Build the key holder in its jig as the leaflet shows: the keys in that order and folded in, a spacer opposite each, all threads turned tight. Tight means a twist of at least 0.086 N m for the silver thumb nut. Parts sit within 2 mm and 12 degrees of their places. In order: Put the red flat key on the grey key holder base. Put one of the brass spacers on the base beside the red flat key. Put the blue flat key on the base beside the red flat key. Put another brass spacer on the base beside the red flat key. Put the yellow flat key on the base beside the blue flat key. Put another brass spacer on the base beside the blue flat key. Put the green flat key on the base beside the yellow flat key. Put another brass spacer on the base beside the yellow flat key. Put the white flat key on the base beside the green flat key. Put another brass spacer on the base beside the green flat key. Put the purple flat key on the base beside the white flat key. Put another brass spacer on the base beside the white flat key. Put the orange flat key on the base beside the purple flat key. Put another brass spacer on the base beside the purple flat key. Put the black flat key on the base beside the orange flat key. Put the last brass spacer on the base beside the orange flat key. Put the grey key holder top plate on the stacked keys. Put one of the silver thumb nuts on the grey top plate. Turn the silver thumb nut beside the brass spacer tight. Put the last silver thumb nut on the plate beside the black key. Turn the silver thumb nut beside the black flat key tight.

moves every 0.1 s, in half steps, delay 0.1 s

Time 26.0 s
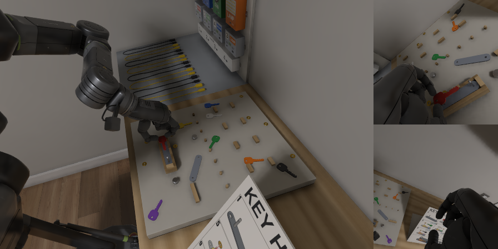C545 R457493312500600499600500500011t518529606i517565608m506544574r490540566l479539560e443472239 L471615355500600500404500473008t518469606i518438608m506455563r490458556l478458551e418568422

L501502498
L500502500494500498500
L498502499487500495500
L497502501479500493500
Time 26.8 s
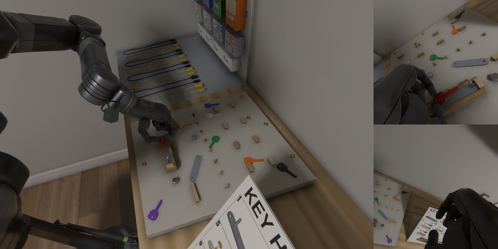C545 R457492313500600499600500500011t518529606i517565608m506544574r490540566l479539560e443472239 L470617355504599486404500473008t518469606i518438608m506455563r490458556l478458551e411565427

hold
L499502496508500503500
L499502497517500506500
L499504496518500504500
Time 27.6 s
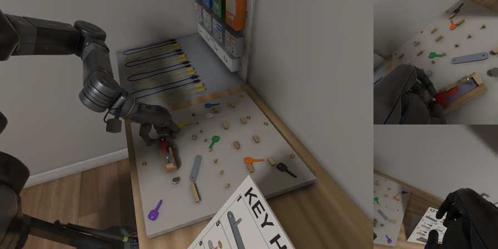C545 R457493312500600499600500500011t518529606i517565608m506544574r490540566l479539560e443472239 L471620354501600496404500473008t517469607i518438608m506455563r490457556l478458551e415570422

L499510497506500502500
L499508497506500502500
L499506497
hold
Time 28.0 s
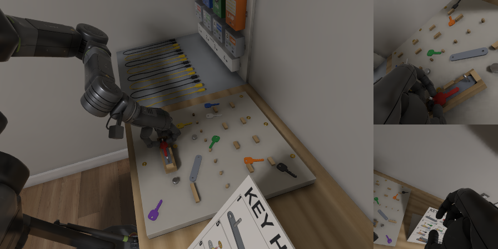C545 R457493313500600499600500500011t518529606i517565608m506544574r490540566l479539560e443472239 L471622354500600500404500473008t517469607i518438608m506455563r490457556l478458551e416571421

hold
hold
Lt500498499i501503499
Lt500501500i500499500
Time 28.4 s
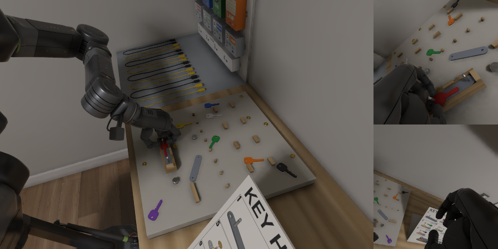C545 R457492312500600499600500500011t518529606i517565608m506544574r490540566l479539560e443472239 L471622354500600500404500473008t517469607i518438608m506455563r490457556l478458551e416571421

hold
Lt500502500i500498500
Lt500503500i500497500
Lt499505500i499495500
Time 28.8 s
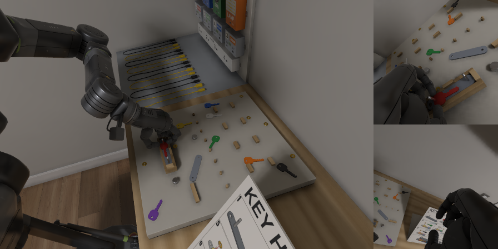C545 R457492312500600499600500500011t518529606i517565608m506544574r490540566l479539560e443472239 L470622354500600500404500473010t517471607i518437608m506455563r490457556l478458551e416571421

Lt500503500i499495500
Lt500502500
hold
L501496498
L501482498m500500501r500500501l500500501
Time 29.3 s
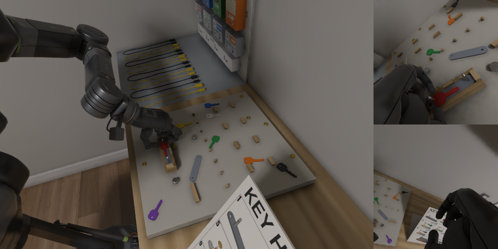C545 R457492312500600499600500500011t518529606i517565608m506544574r490540566l479539560e443472239 L470622354500600500404500473016t517475607i517432608m506455563r490457556l478458551e416571421

L501462498m500501505r500503503l500502504
L501442503t500499500m500502507r500502506l500501503
L502434507500504500500m500502508r500501504l501502505e509466516
L510468533500512500500i500501500m500500506r500500503l501500503e479452535
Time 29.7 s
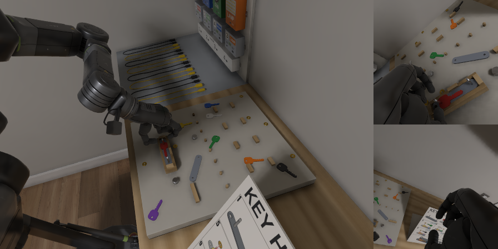C545 R457492312500600499600500500011t518529606i517565608m506544574r490540566l479539560e443472239 L471616355500600500404500473016t517475607i517431608m506456567r490460559l478460554e417569422

L518520559500522500500m500500504r500500502l500500503e449442550
L518554570500524500500r500500502l500500502
L515556560500522500500m500500501r500500502
L509536535500514500500r500500502l501500501
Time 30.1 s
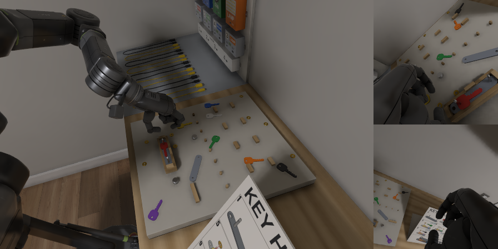C545 R457493313500600499600500500011t518529606i517565608m506544574r490540566l479539560e443472239 L474618365500600500401500486014t517474607i517432608m506457574r490459563l478460558e408558430

L504516512r500500502l501500501
hold
hold
Ll500501501
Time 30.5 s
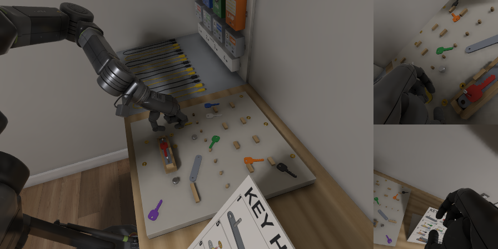C545 R457492312500600500600500500011t518529606i517565608m506544574r490540566l479539560e443472239 L475622369500600500400500491014t517474607i517432608m506457574r490459565l479460559e407557431

L500500500t500495500i500504500
L500504500t500498499i500502499
L501508498i500501500
L499512496t500501500i500501500
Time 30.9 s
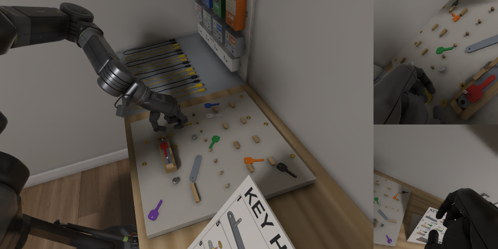C545 R457492313500600499600500500011t518529606i517565608m506544574r490540566l479539560e443472239 L475622369500600500400500491010t517471607i517435608m506457574r490459566l478461560e407558431

L499512496t500499499i500503499m500500499l501500499
L499510497t500498500i500503500m500500501l501500500
L501510498i500502500m500499500
L501510498t500499501m500500501
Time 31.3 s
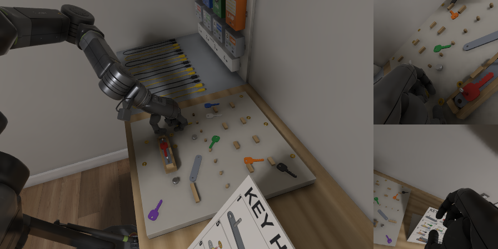C545 R457492312500600499600500500011t518529606i517565608m506544574r490540566l479539560e443472239 L475624368500600500400500491009t517471606i518436607m506457573r490459566l479461559e407559431

L501512498t500499500i500501500
L499510497t500500501i500500501
L499508497t500499500
L501506498
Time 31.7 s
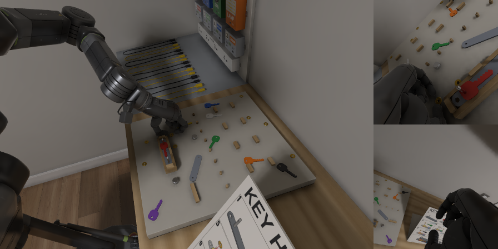C545 R457492313500600499600500500011t518529606i517565608m506544574r490540566l479539560e443472239 L475627369499600500400499490007t517469606i518437608m506457574r490459566l479461560e407560430

hold
L499498497
Li500499500
hold
Lt500501500
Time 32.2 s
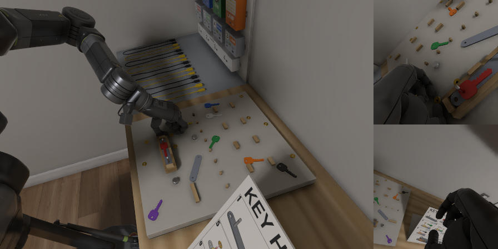C545 R457492313500600499600500500011t518529606i517565608m506544574r490540566l479539560e443472239 L475628368500600500400500491007t517469606i518437608m506457574r490459566l479461560e407560430

Lt500501500
hold
Lt500499500i500501500
Lt500495500i500505500
hold
Li500505500
Li500505500
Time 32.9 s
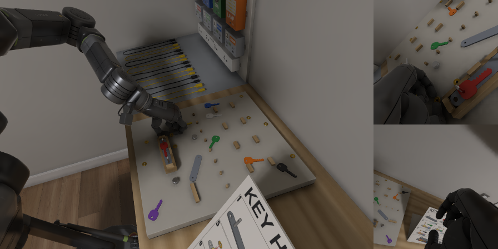C545 R457492312500600499600500500011t518529606i517565608m506544574r490540566l479539560e443472239 L475628368500600500400500491001t517465606i518441608m506457574r490459566l479461560e407560430

Lt500499500i500505500
Lt500502499i500501499
Lt501498497i501503497m500500498r500500498l500499498
Lt501495496i501505496m500500497r500500497l500500497
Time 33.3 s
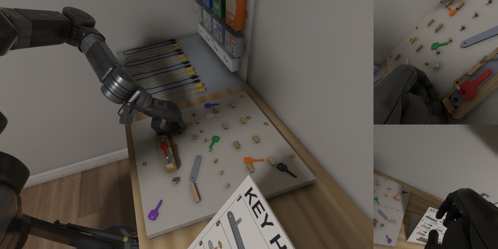C545 R457492312500600499600500500011t518529606i517565608m506544574r490540566l479539560e443472239 L475628368500600500400500491001t517466606i518443608m506457574r490459566l479461560e407560430

L501500498t501495498i501504498m500500497
L501502498t501494498i501506498m500500497r500500497l501500497
Lm500500497r500500497
Lm500500497l501499498
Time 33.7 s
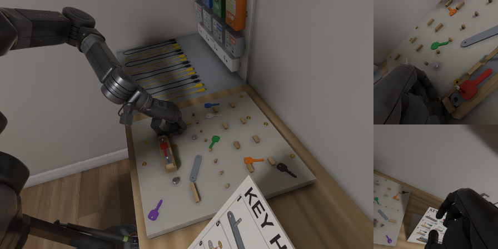C545 R457492312500600499600500500011t518529606i517565608m506544574r490540566l479539560e443472239 L475628368500600500400500491001t518466606i519443608m506457570r490460561l479461555e407560430

L498502499500500500500i501506497m500500497r500499497l500500498
hold
Lm500500497r500499497l500500498
hold
Lt500494497m500500497r500499498l500499498
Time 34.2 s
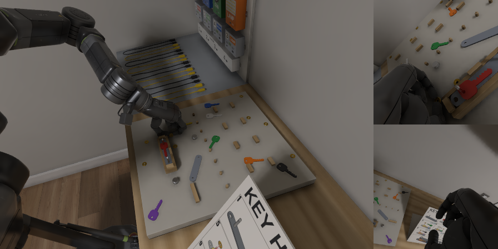C545 R457492312500600500600500500011t518529606i517565608m506544574r490540566l479539560e443472239 L475628368500600500400500491001t518466606i518443608m507457566r490459558l479461553e407560430

hold
hold
L501480498m500499499r499499499l500499500
L499458496
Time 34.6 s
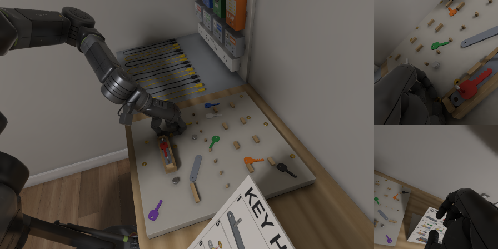C545 R457492312500600499600500500011t518529606i517565608m506544574r490540566l479539560e443472239 L475628368500600500400500491001t518466606i518443608m507456564r490458556l478460551e407560430

L501432484501498498500
L501424466500494500500
L503440436500488500500
L502468408500484500500
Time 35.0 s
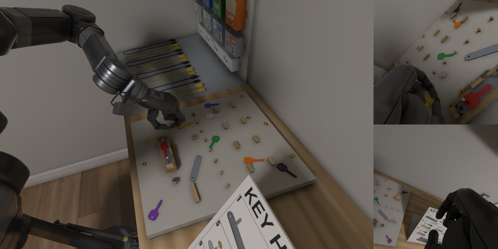C545 R457492313500600499600500500011t518529606i517565608m506544574r490540566l479539560e443472239 L475616365500600500401500488001t517466606i518443608m507456563r489457556l478459551e409559430

L504490391500482500500e588578418
L505496394502482501500
L504498417502484501500
L501498443
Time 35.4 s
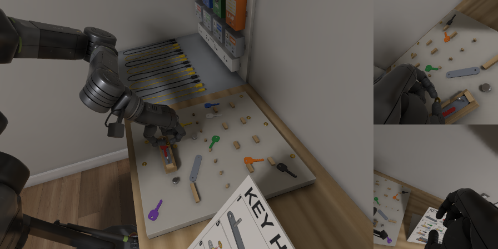C545 R457493312500600499600500500011t518529606i517565608m506544574r490540566l479539560e443472239 L476613345500600500403500476001t517466606i518443608m507456563r489457556l478459551e424572416

L499498472500494500500
L499498491500498500500
hold
hold
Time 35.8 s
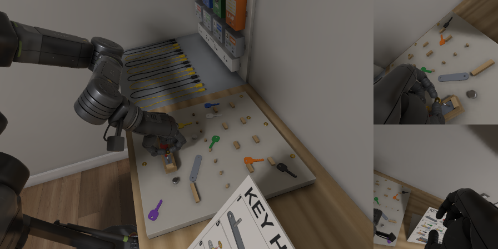C545 R457492313500600499600500500011t518529606i517565608m506544574r490540566l479539560e443472240 L476613340500600500404500473001t517466606i518443608m507456563r489457556l478459551e429577409

hold
L498500495
L494502492
L493502489
L495504490
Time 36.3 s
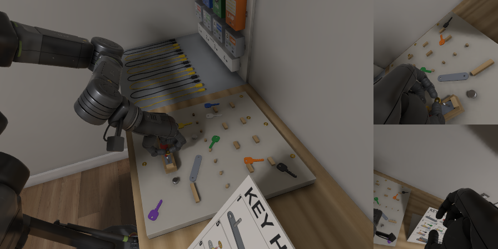C545 R457493313500600499600500500011t518529606i517565608m506544574r490540566l479539560e443472239 L476614340500600500404500473001t517466606i518443608m507456563r489457556l478459551e429577408

L496508492
L497510497
hold
L500504500499500504500
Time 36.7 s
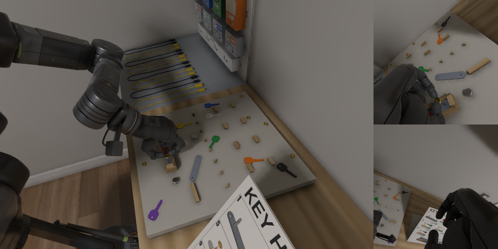C545 R457493312500600499600500500011t518529606i517565608m506544574r490540566l479539560e443472239 L475615339500600500404500473001t517466606i518443608m507456563r489457556l478459551e429578407

L501504498496500511500
L501504498496500518500
L503504499495500520500
L501502498497500516500
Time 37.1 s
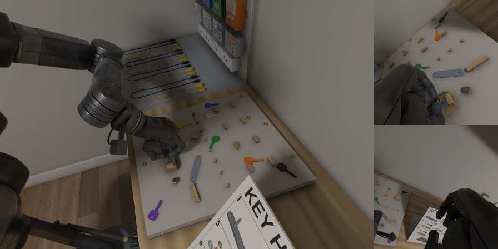C545 R457492313500600499600500500011t518529606i517565608m506544574r490540566l479539560e443472239 L475616339494600498404494473001t517466606i518443608m507456563r489457556l478459551e429578408

L501502498497500509500
L499500497
L498502499
L496502499502500494500
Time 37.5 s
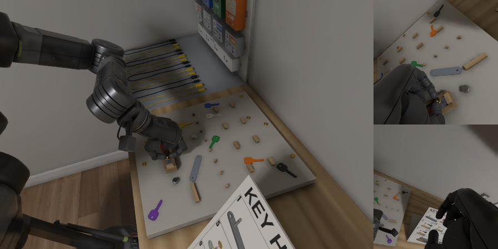C545 R457493312500600499600500500011t518529606i517565608m506544574r490540566l479539560e443472239 L475617339486599496405486474001t517466606i518443608m507456563r489457556l478459551e430577407

L497502497505500487500
L497504497504500482500
L497506497503500486500
L499510497503500492500e497498503
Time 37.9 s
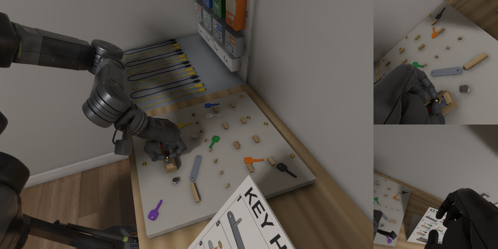C545 R457493312500600499600500500011t518529606i517565608m506544574r490540566l479539560e443472239 L475618339493600498404493473001t517466606i518443608m507456563r489457556l478459551e429578407

L499510497502500494500e499498502
L501512498502500494500
L498512499502500494500
L498510499502500494500
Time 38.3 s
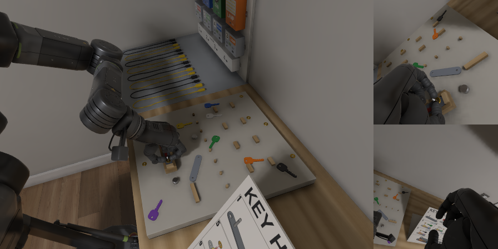C545 R457493313500600499600500500011t518529606i517565608m506544574r490540566l479539560e443472239 L475620339498600499404498473001t517466606i518443608m507456563r489457556l478459551e428579408

hold
L499500497
hold
hold
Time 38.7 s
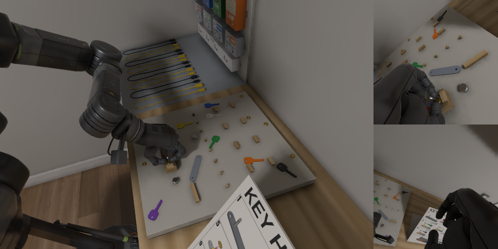C545 R457492313500600499600500500011t518529606i517565608m506544574r490540566l479539560e443472239 L475622339500600500404500473001t517466606i518443608m507456563r489457556l478459551e427579408

Lt501496499i501504498
Lt500499500i500501500
Lt500501500i500499500
Lt500502500i500498500
Lt500503500i500497500
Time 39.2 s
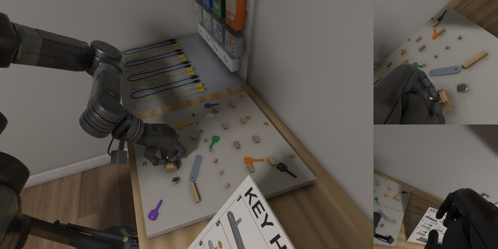C545 R457493312500600499600500500011t518529606i517565608m506544574r490540566l479539560e443472239 L475622339500600500404500473001t517466606i518443608m507456563r489457556l478459551e427579408

Lt500503500i499495500m500501504r500500503l500501502
Lt500501500m500500506r500501504l501502505
Lm500500507r501503505l500501504
L499492497m500500506r500502505
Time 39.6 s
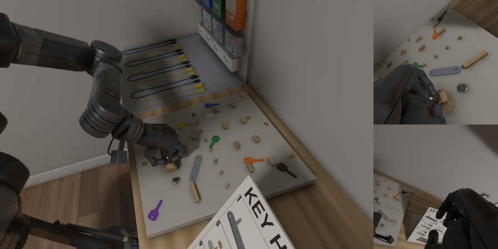C545 R457493313500600499600500500011t518529606i517565608m506544574r490540566l479539560e443472239 L475622339500600500404500473007t517469606i518438608m507456568r490458559l478460555e427579408

L499474497m500501505r500499504l500500502
L500454500r500499503
L503436503500504500500m500500502r500500502l501500502
L508436513500514500500l501500502
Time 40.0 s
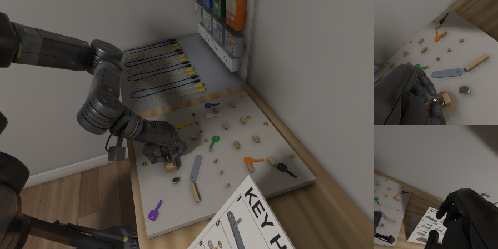C545 R457493313500600499600500500011t518529606i517565608m506544574r490540566l479539560e443472239 L475618339500600500404500473006t517468606i518437608m507457573r490459564l478460557e428578408

L520456539502534501500r500501501
L532482566501556503500
L543496591499576502500r500500501l500500501e414416601
L547498601499586502500
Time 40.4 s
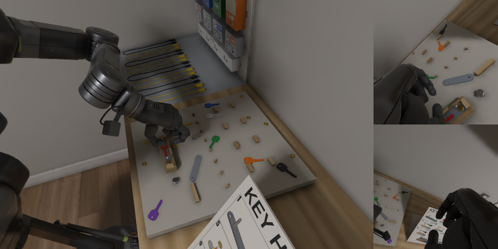C545 R457493312500600500600500500011t518529606i517565608m506544574r490540566l479539560e443472239 L479609346499600501400499493006t517468606i518437608m507457574r490460565l479460559e425569417

L547496597498582499500
L543494583497570497500
L540496573497564497500
L538498573499562497500
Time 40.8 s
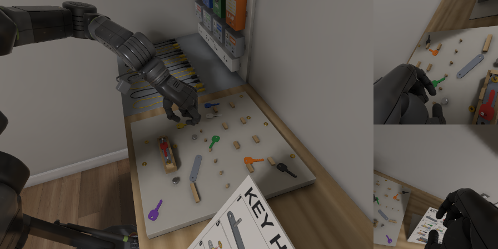C545 R457492313500600499600500500011t518529606i517565608m506544574r490540566l479539560e443473239 L487609364499600500411499545006t517468606i518437608m507457574r490460566l478460559e412554431

L538498573500562500500
L536500574500562500500
L536502572500564500500
L538518574500568500500
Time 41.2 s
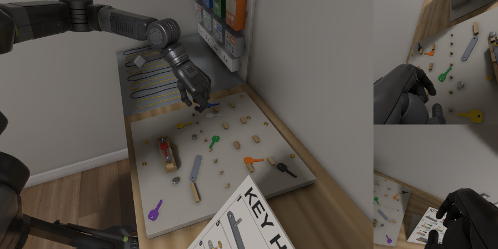C545 R457492312500600500600500500011t518529606i517565608m506544574r490540566l479539560e443473239 L496609380499600500439499580006t517468606i518437608m507457574r490460566l478460559e415552430

L540538575500570500500
L536550572498566499500
L530552559499554497500
L518544540501538498500
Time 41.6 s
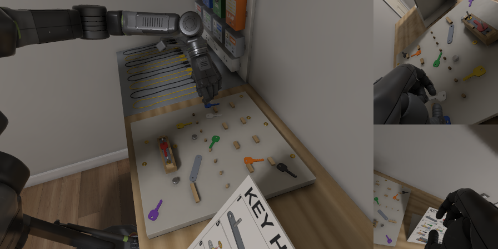C545 R457493313500600499600500500011t518529606i517565608m506544574r490540566l479539560e443473239 L503615393499600499475500597006t517468606i518437608m507457574r490460566l478460559e425557424

L508526520
hold
hold
hold
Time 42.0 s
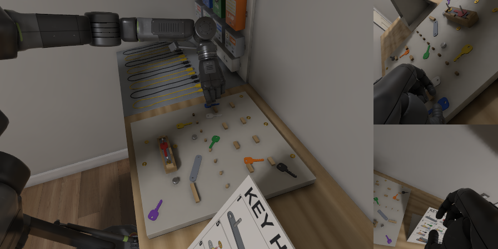C545 R457493312500600500600500500011t518529606i517565608m506544574r490540566l479539560e443472239 L506622398500600499491501600006t517468606i518437608m507457574r490460566l478460559e432560418

Lt500502500i500499500
L498502499t500505501i500495500
L499506497t500505500
L497510497
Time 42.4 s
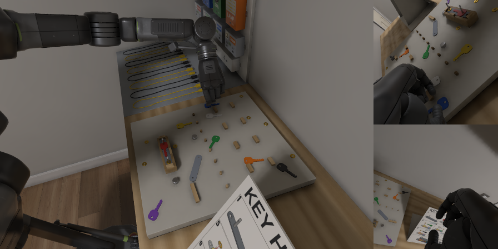C545 R457493313500600499600500500011t518529606i517565608m506544574r490540566l479539560e443473239 L505622399500600500491500600009t517470606i518435608m507457574r490460566l478460559e432560418

L497510497
L497510497
L499510497
L499510497
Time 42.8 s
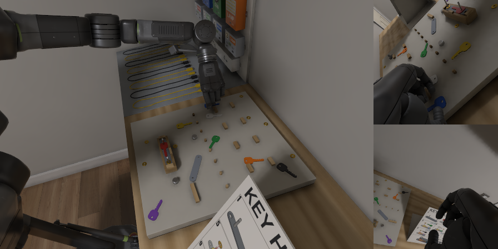C545 R457493312500600499600500500011t518529606i517565608m506544574r490540566l479539560e443473239 L505624398500600500491500600014t517474606i518432608m507457574r490460566l478460559e432561417

L499510497
L498510499
L498508499
L496506499
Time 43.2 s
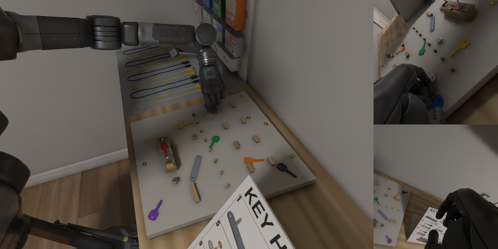C545 R457493312500600499600500500011t518529606i517565608m506544574r490540566l479539560e443473239 L505627398500600500491500600014t517474606i518432608m507457574r490460566l478460559e433562416

L497504497
hold
L498496499i499500500
hold
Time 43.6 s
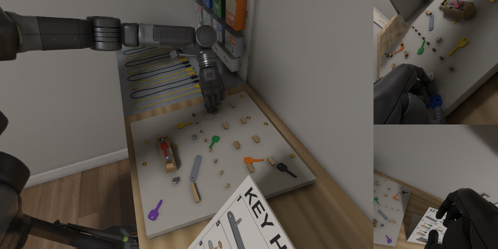C545 R457493312500600499600500500011t518529606i517565608m506544574r490540566l479539560e443473239 L505628398500600500491500600014t517474606i517433608m507457574r490460566l478460559e433562416

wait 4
Lt500495500i500505500
hold
Li500505500
Li501505500
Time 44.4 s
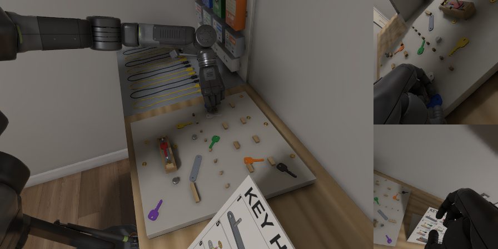C545 R457493312500600499600500500011t518529606i517565608m506544574r490540566l479539560e443473239 L505628398500600500491500600009t517470606i518436608m507457574r490460566l478460559e433562416

Lt500502499i500502499
L497498497t500499499i501503498m500500499r500500498l501500499
L497500497t501496498i501505497m500500497r500500497l501500497
Lt501495498
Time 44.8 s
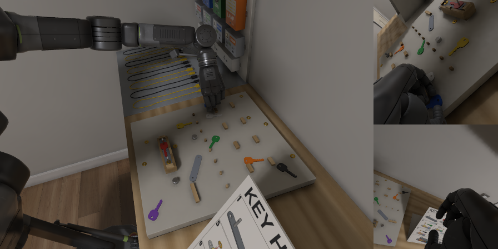C545 R457493312500600499600500500011t518529606i517565608m506544574r490540566l479539560e443473239 L505628398500600500491500600009t517471606i518438608m507457574r490460566l478460559e433562416

L499500497t500493497i501507497m500500497r500500497l501500497
Lm500500497r500500497
Lt500494497m500500497l500500498
Lm500500497r500500497l500500498
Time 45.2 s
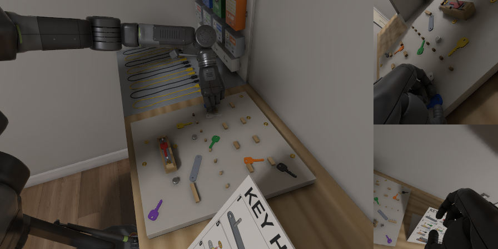C545 R457492312500600499600500500011t518529606i517565608m506544574r490540566l479539560e443473239 L505628398500600500491500600008t518470607i518438608m507457569r490460561l479460555e433562416

hold
Lm500500497r500499497l500499498
hold
Lm500500497r500499498l500499498
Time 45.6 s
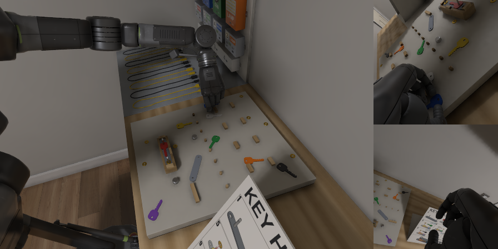C545 R457493312500600499600500500011t518529606i517565608m506544574r490540566l479539560e443473239 L505628398500600500491500600008t518470607i518438608m507456565r490459558l479459553e433562416

hold
L499494497
L499478497i501507498m500499499r499499499l500499499
L498458495500498500500
L491434484500486500500
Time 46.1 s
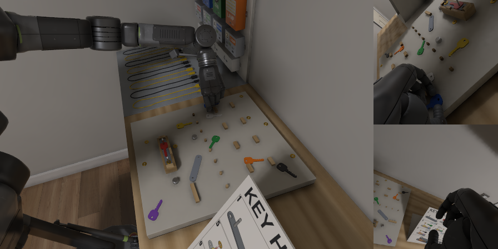C545 R457493313500600499600500500011t518529606i517565608m506544574r490540566l479539560e443473239 L505626398500600500491500600008t518470607i518438608m507456563r490458557l478458551e432561417

L480424466502472501500
L466440440502450501500
L454468418502432501500
L449488408498424499500
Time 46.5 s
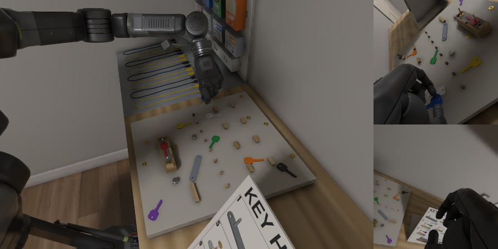C545 R457493313500600499600500500011t518529606i517565608m506544574r490540566l479539560e443473239 L501614391499600501468499595008t518470607i518437609m507455563r490458556l478458551e420556427

L454494412499428497500
L459496418498436499500
L460498420498438499500
L458498420498436499500e484522499
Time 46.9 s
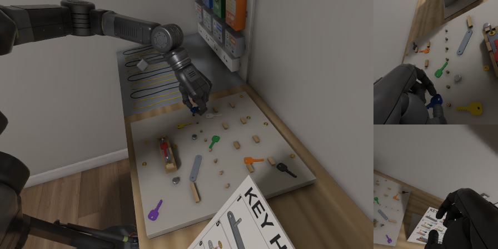C545 R457492312500600499600500500011t518529606i517565608m506544574r490540566l479539560e443473239 L493613375500600501429499570008t518470607i518437609m507455563r490458556l478458551e411553431

L458498420498434499500
L461498419498432499500
L458498413500426500500
L452498401501416498500
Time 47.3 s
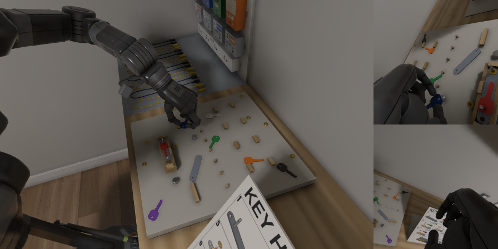C545 R457492312500600499600500500011t518529606i517565608m506544574r490540566l479539560e443473239 L484614359499600500406499534008t518470607i518437609m507455563r490458556l478458551e413564427

L452496401501414498500
L461494419501430498500
L475496449502456501500
L487498476502478501500
